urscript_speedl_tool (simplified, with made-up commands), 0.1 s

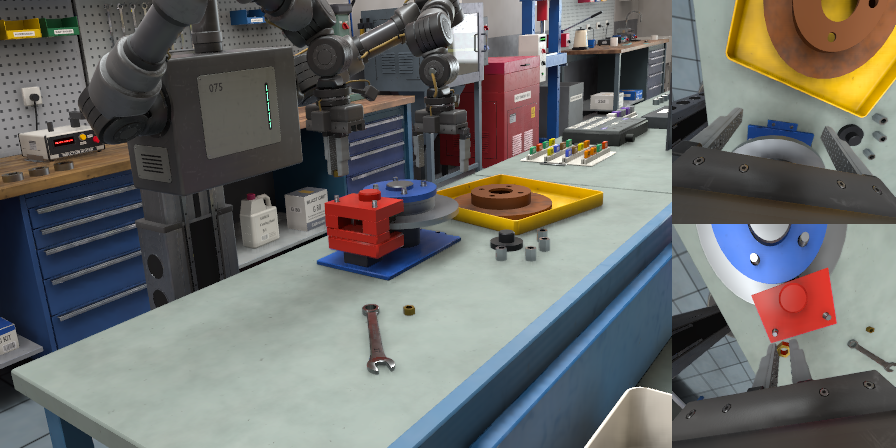R -15 261 1243, 0 100 0, 71 0 -71, 16. L 216 317 1482, 0 100 0, 72 0 -69, 110. Base. Camera 459, -2 29 96, 100 7 0

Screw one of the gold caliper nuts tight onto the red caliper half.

right: speedl(in_tool([0.010, -0.030, 0.049, 0.01, -0.01, -0.08]), a=5)
right: rq_move(235)
left: speedl(in_tool([0.000, 0.000, 0.000, 0.00, 0.00, 0.00]), a=5)
left: rq_move(1)
set_base([0.000, 0.000, 0.00])
